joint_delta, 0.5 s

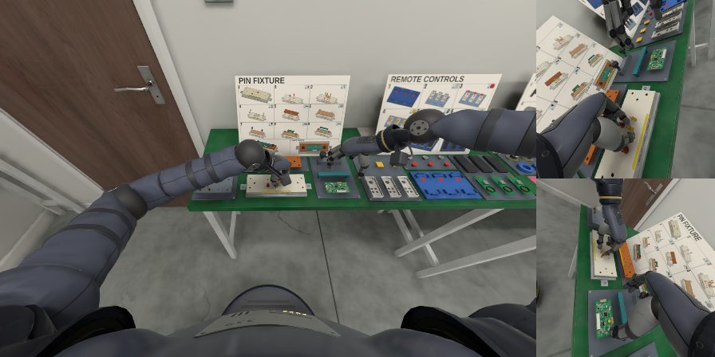R joints -53 120 37 110 119 -31 -29, 498 -243 916, 0 0 -100, 56 83 0, 74, tips 15 2 125, 23 91 125, 7 91 125, -10 40 66, -22 39 59. L joints 58 22 -70 105 44 -71 32, 500 -40 847, 0 0 -100, -72 70 0, 5, tips 15 -32 125, 16 -61 126, 6 -43 72, -10 -40 62, -21 -38 57. Torso joints 642. Base. Head 0 52. Camera 125 0 1346, 62 0 -79, 0 -100 0

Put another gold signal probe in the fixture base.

R500501499500499501501499t500500499i499500500m500500500r500500500l500500500 L519561532556554478485501t500501500i500499500m500500502r500500503l500500502 B500500500 E499500
